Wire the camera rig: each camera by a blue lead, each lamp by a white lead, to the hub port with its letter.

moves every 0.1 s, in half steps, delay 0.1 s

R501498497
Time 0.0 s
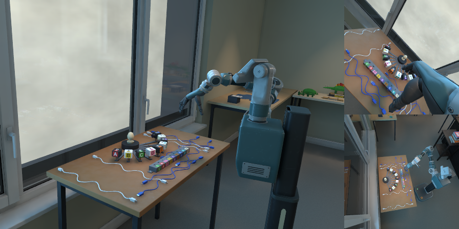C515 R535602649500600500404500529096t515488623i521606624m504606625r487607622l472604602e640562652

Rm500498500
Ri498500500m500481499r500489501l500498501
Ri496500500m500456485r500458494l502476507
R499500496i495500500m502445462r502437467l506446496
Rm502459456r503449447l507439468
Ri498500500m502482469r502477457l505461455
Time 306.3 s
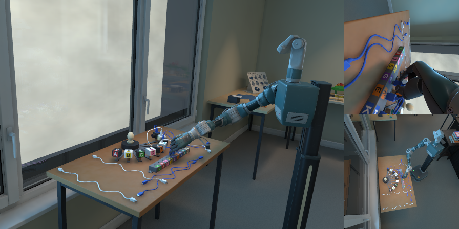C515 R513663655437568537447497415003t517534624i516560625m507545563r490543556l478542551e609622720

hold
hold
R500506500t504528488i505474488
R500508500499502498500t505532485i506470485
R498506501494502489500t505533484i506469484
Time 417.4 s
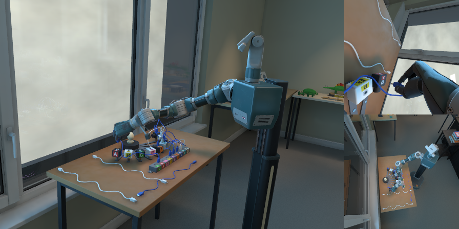C515 R438645641461569561418504443003t517532626i516554626m507545562r490543556l478542551e522609693

R504516499
hold
hold
hold
hold
R499504498494508500500
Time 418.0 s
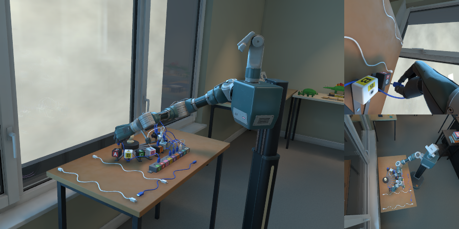C515 R438648641461568562418504444003t517532626i516554626m507545562r490543556l478542551e523611693

R497508499490516502500
R498510501488520502500
R499508503488520502500
R501506502491512504500
R500504500496504501500
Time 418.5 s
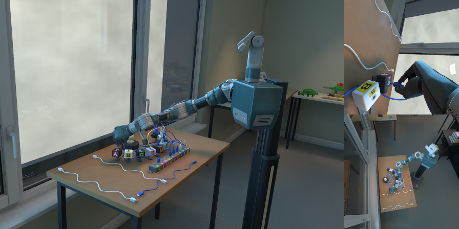C515 R437651641468573561411499455003t517532626i516554626m507545562r490543556l478542551e523613690

R500504500
R500502500
R500502500
R499500503
R499500503
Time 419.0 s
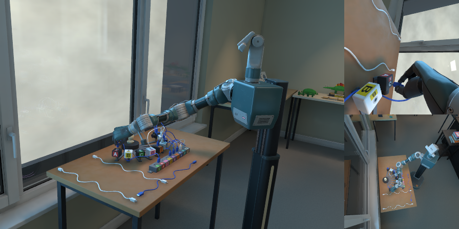C515 R437652642469574560410498456003t517532626i516554626m507545562r490543556l478542551e523614690

R499500503
R498500501
hold
R503500497
R505500496
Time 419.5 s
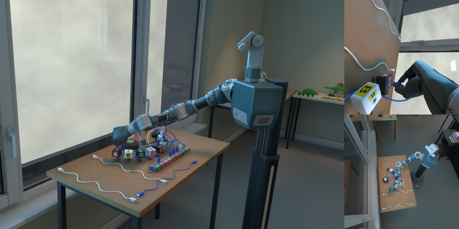C515 R436652642469574560410498456003t517532626i516554626m507545562r490543556l478542551e523614690

R507500497
R506500498
hold
hold
hold
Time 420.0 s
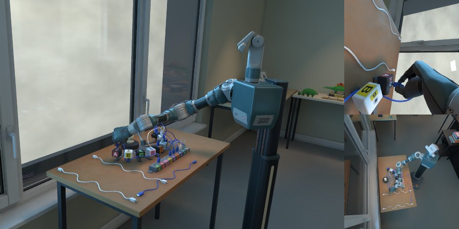C515 R436653642469574560410498456003t517532626i516554626m507545562r490543556l478542551e523614690

R504504500t502519494i503483494
R507508502t502520494
R507510502
R507512502t502523492i504479492
R507514502t501526490i504476490
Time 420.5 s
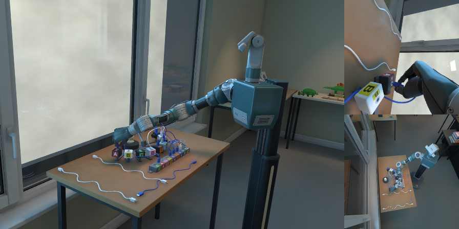C515 R437654642469574560410497456002t518532626i516554626m507545562r490543556l478542551e524615690

R507516502t502529489i505473488
R504518505t503531487i506470486
R505520507t504533485i507467483
R509520507t504535484i507466482
R511520507
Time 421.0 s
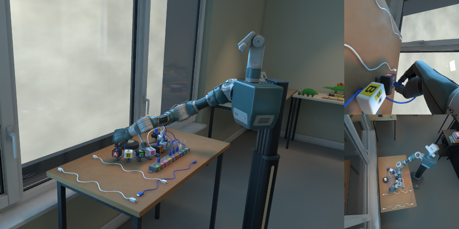C515 R437655642468574560410497456001t517534625i516554626m507545562r490543556l478542551e524615690

R512518504t503532485
R511518500
R508518499
R506516498
R504516500
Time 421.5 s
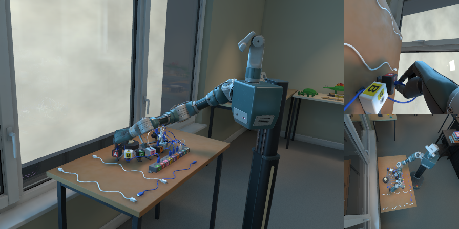C515 R437656642468574560410496456000t516536624i516557627m507545562r490543556l478542551e525616690

R501516504
R504516505
R507516506
Rt506530486
R508516505
R508516504
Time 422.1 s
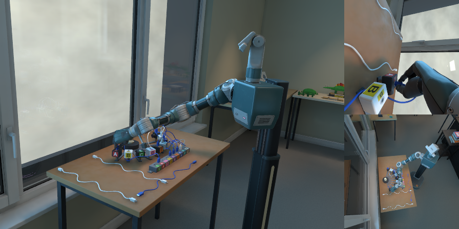C515 R437656642468574560410496456000t516536624i516557627m507545562r490543556l478542551e525616690

R508516504
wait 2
R504508500t503516495i504480493
R504502499t499500500i500499500
R503502497t499499500i499501500
Rt499499500i496502500
R504498499t501499500i499502500
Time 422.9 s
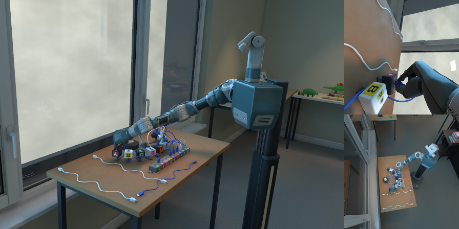C515 R437656642469574560410497456003t515534625i517558627m507545562r490543556l478542551e524616690

R505490496t501498499i499502499e494490502
R510470486t500492499i497509498m500499504r500500503l501498502
R515446477500502500500t499488500i498512498r500499504l501497503
R518414485494514496500t499492500i499509499m500499508r500498507l500498505
R520394501486526492500t499498500i500503500m500500505
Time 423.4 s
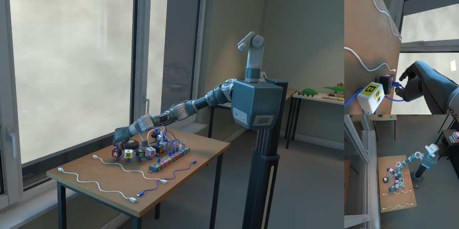C515 R439651640469574560410498457014t516527624i515566626m507544565r490542558l479540553e523614690

R522394502485530493500t500501500r500501503l500500503
R524414495488528492500m500500502r500500502
R518450491493516494500i500499500m500500502r500500502l501500502
R509482495497506499500
Rm499500502l501500502
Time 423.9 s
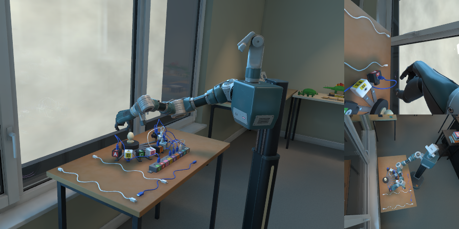C515 R444629639486581556403500476017t515524624i515570626m507544571r490541564l478539557e518608685

Rm499500502r500499501
hold
hold
Rm500500501 B502502501
B509509504
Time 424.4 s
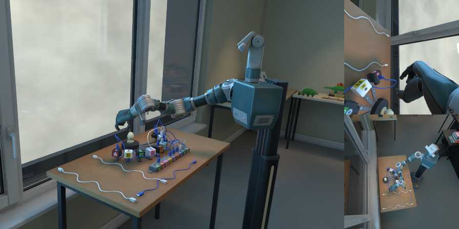C515 R444629639486581556403500477017t515524624i515570626m506543573r490540566l479539559e518608685

B519518508
R499500492 B530528512
B538536515
B543542517
B545545519
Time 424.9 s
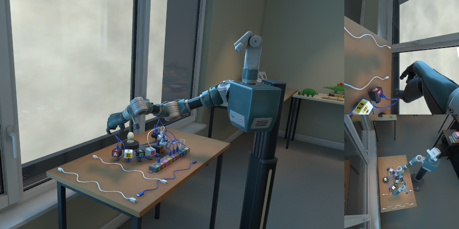C515 R435629616484581556404500473017t515524624i515570626m506543574r490540566l479539559e509608668

B545545519
B543542518
B539538515
B532531513
B523523509
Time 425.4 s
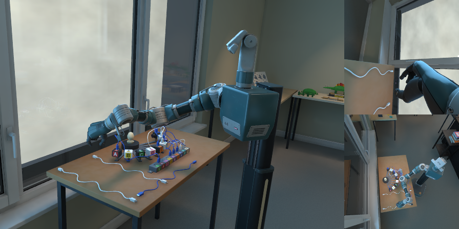C515 R422629576481581555406500467017t515524624i515570626m506543574r490540566l479539559e492608632

B513513506
hold
hold
hold
hold
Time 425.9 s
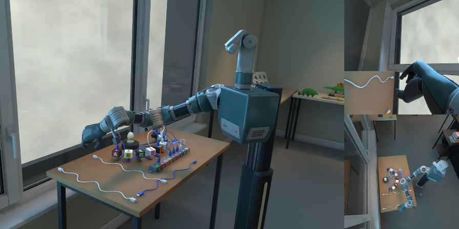C515 R420629568480581554406500466017t515524624i515570626m506543574r490540566l479539559e488608622

hold
hold
hold
hold
hold
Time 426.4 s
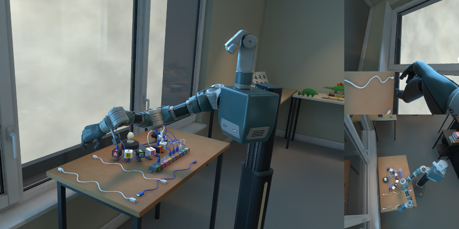C515 R419629567480581555406500466017t515524624i515570626m506543574r490540566l479539559e488608622

hold
R501498504492502496500
R500498511483506494500
R498500524471510492500
R498500535465512492500
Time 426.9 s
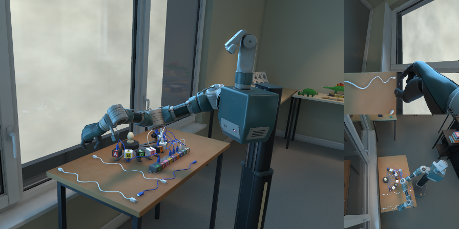C515 R419629569484586548405500468017t515524624i515570626m506543574r490540566l479539559e488608623

R498498546460516491500
R496496553458522490500
R496496559457526493500
R497496561459528494500
R498496563461530498500
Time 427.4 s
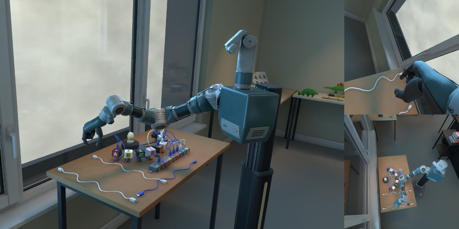C515 R418629581497599514401499487017t515524624i515570626m506543574r490540566l479539559e493611635

R498496563463534499500
R500496562467538502500
R501496559469538503500e532508546
R503500559470540507500
R501500559473542508500
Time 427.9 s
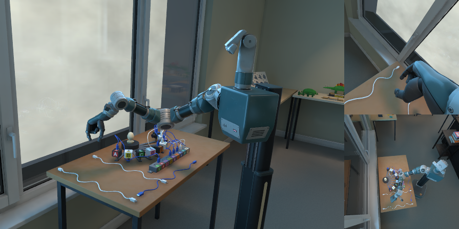C515 R417628596496598483402500519017t515524624i515570626m506543574r490540566l479539559e501614648

R501500555478544508500
R503500552480544510500
R506502549481546511500
R505500547483546513500
R505500543487546511500
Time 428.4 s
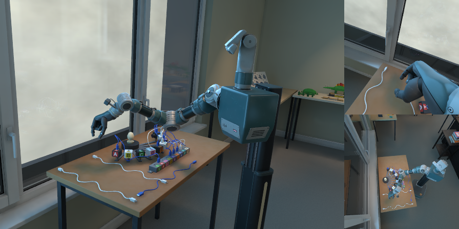C515 R416629610478592468418500557017t515524624i515570626m506543574r490540566l479539559e510619655

R507500540489548511500
R508502538490548512500
R507504536492548512500
R507506531493548511500
R509508529496550512500
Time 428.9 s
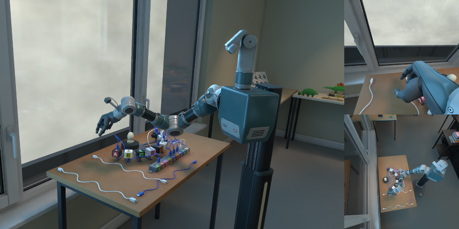C515 R416629621455585473449500586017t515524624i515570626m506543574r490540566l479539559e515625653

R507512525498550511500e497516474
R507516523499550509500
R506518521499550509500
R507524519501550508500
R505528519501550508500
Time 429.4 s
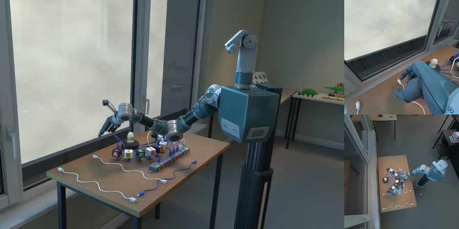C515 R417633629440580495492500600017t515524624i515570626m506543574r490540566l479539559e513629645

R504534518501550508500
R504540516502550506500e481504454
R501546515504550505500
R497552514502550506500
R497560510501548504500
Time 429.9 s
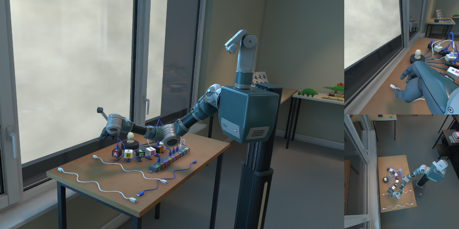C515 R416644635440576524537500593017t515524624i515570626m506543574r490540566l479539559e509632632

R496562508503544503500e474496418
R495562504503538503500e474492414
R496560500501524502500e479490439
R499550503500510500500
R501528504
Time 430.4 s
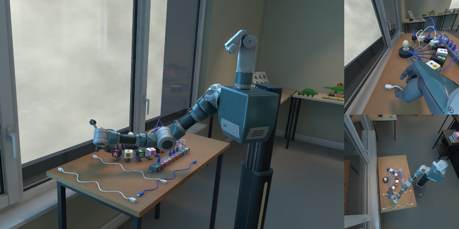C515 R414660637449574544565500576017t515524624i515570626m506543574r490540566l479539559e503630614

R503508501500500500500
hold
hold
R484510514502498499500
R469522531504498500500
R463528537506496500500
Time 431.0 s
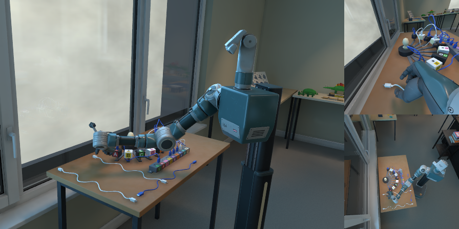C515 R413664639449574544565499576017t515524624i515570626m506543574r490540566l479539559e502629613

R469530531506496500500
R480528520506496500500
R493524509504496500500
R501518502
R504514500
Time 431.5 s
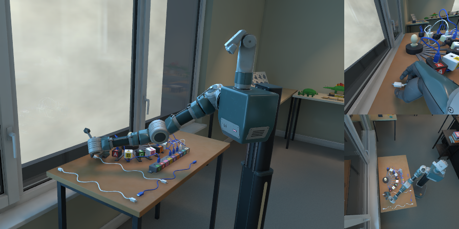C515 R405672646448572547563495577017t515524624i515570626m506543574r490540566l479539559e494620610

R504512499500500500500
R506510498
hold
Rt497499501
Rt496498501
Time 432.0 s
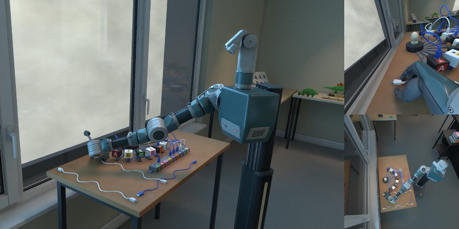C515 R405675646448572546563495578015t518527624i515570626m506543574r490540566l479539559e492617608

Rt495498501
Rt496501500i500496500
Rt496504500i500494500
R508504504t497504500i500493500
R508504505t497504500i501493500
Rt497505500i501493500
R510506505t497505500i501493500
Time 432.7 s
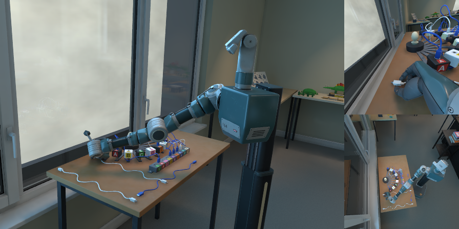C515 R405675646448572546563495578008t519530625i515563626m506543574r490540566l479539559e492617608

Rt496506500i500493500
Rt496506499i500493499
Rt497507498i501493498
Rt497515494i502486494m500500497r500501498l500501498
Rt499522491i504480490r500500497l501500497
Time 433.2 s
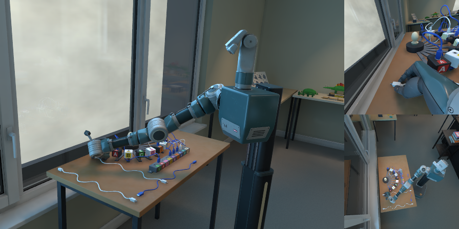C515 R405675646448571547563495578002t519532625i516556626m506543574r490540566l479539559e492617609

Rt499523491i504479490m500500497r500500497l501500497
Ri504478491m500500497r500500497l501500497
Rm500500497r500500497
Rm500500497r500500497l500500498
R506502498i504478490m500500497r500500497l500500498
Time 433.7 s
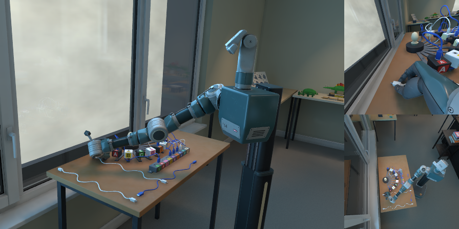C515 R405675647448571547563495578000t519534624i516556626m506544569r490540561l479539555e492617609

R504482500
R504458500m500500497r500501497l500501498
R507434502500492500500t499519493i504482492m500500497
R510426498498482501500t498513496i502488495l500501498
R515426499497476499500t498512496i500488495m500501498r500501499l500501499
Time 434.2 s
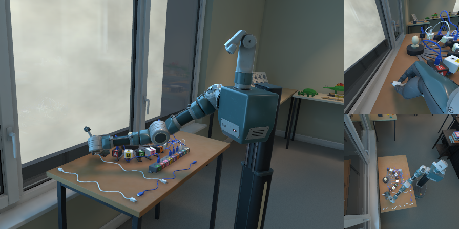C515 R405668647447572545561495579001t519534624i518556626m506544565r490541557l479540552e497623613

R518420497499466496500t502514496i496485494
R522416496498458494500t504517494i501482493r500501499
R526418495496452495500t504519493i503481492r499501499l500501500e547522574
R526426495496450495500t503522492i503479491e543510574
R525436493497450493500t502523492i502478490r500501499e539504569
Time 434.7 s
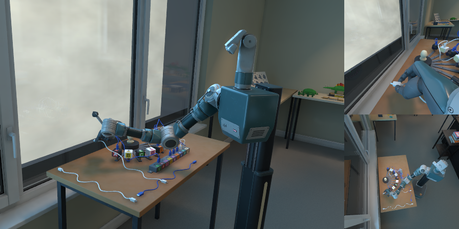C515 R410647645439575524532495595001t518534624i518556626m506545563r490542556l478541551e510633629

R525444493499452492500t502519493i498480491e532498563
R523452493498452490500t502513496i499487495m500500499e529492560
R522458496500452487500t501511497i502490497e526486559
R520464497501452487500e523482556
R520470497501452487500e522480554
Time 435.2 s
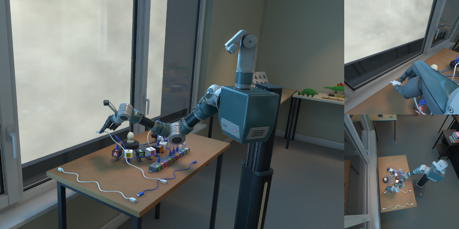C515 R416634642441581496487496599001t520534625i516556626m506545562r490543556l478542551e518632646

R518476497503454486500
R519482499507454485500
R519488499508454482500
R521492499510456481500
R523494498513458482500
